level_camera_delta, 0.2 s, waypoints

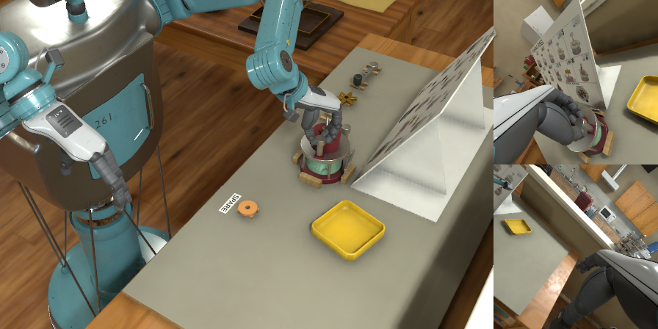R -247 629 640, 0 100 0, 83 0 -55, 96, tips 15 -12 123, 21 106 124, 4 106 125. L 126 809 943, 1 100 0, -91 1 -42, 14, tips 15 -32 124, 24 -61 125, 6 -61 125. Base. Camera 944, -2 68 73, 100 3 0

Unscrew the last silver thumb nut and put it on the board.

R500500500t500500500 L500499500500545501502t500501500i500499500m500499500 B500500500
